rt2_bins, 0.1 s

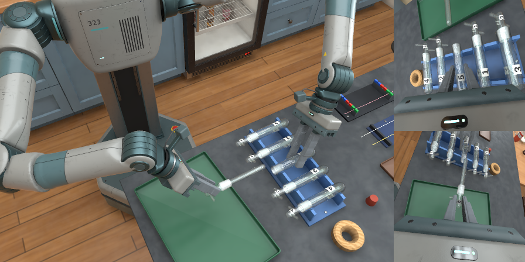R 643 109 109, 16 60 -79, 95 11 28, 17. L 624 384 59, 32 -42 -85, -95 -11 -30, 29. Camera 998 -59 904, -55 20 -81, 35 94 -1

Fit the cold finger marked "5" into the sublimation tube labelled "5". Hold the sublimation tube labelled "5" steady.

0 129 130 121 128 128 128 255 128 128 128 128 128 128 254
